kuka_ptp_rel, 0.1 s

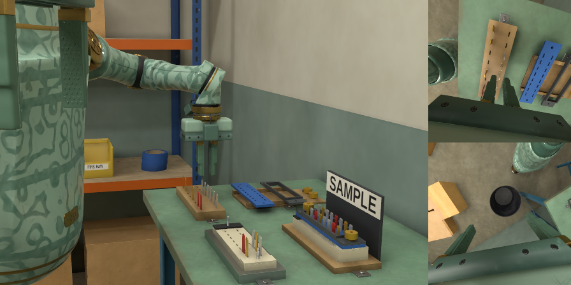R joints 19 136 -15 106 162 -94 29, 340 -482 337, 0 0 -100, 0 100 0, 110. L joints 31 79 -33 132 112 -110 16, 338 353 87, 0 0 -100, 92 39 0, 16. Torso joints 321. Base. Camera 528 -878 384, -14 97 -18, 99 14 1

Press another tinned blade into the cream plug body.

L: PTP_REL {A1 -2.45, A2 4.01, A3 -0.23, A4 -0.54, A5 -1.68, A6 6.25, A7 -4.61}
